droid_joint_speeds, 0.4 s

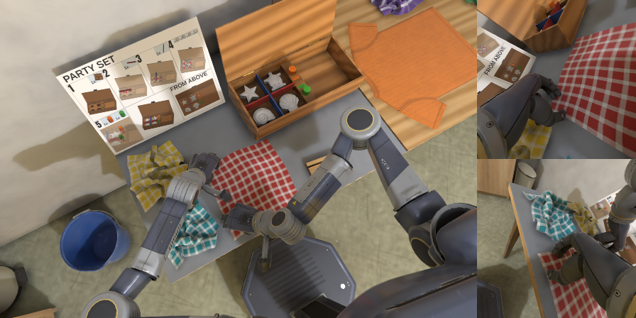R joints 1 78 -105 108 36 -66 76, 329 130 16, 2 1 -100, 70 71 2, 33, tips 15 23 124, 24 71 125, 6 71 125, -10 40 66, -21 39 60. L joints 49 82 -105 94 79 -38 3, 521 129 15, 1 -2 -100, -71 70 -2, 32, tips 15 -23 124, 24 -70 125, 6 -70 125, -10 -40 66, -22 -39 59. Torso joints 485. Base. Camera 240 165 946, 29 -14 -95, -47 -88 -1

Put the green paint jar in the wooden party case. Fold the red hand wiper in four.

[0.00, 0.00, 0.00, 0.00, 0.00, 0.00, 0.00, 0.74, 0.000, 0.003, 0.000, 0.001, -0.001, 0.001, 0.000, -0.004, 0.001, 0.001, 0.000, 0.000, -0.003, 0.000, 0.002, 0.00, 0.00, 0.00, 0.00, 0.00, 0.00, 0.00, 0.76, 0.001, -0.005, 0.000, -0.001, 0.007, 0.000, 0.001, 0.004, 0.002, 0.000, 0.000, 0.002, 0.002, 0.000, 0.000, 0.000, 0.000, 0.000, 0.000]
